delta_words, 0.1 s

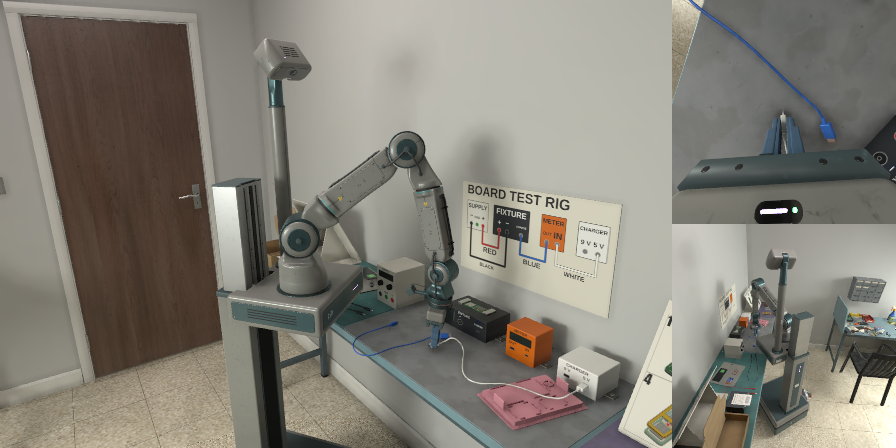R 262 679 1171, -8 100 4, 39 -1 92, 7. Base. Camera 701, -1 26 97, 100 4 0

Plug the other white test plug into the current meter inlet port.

R away 1 tipaway 0 close 7 B500500500
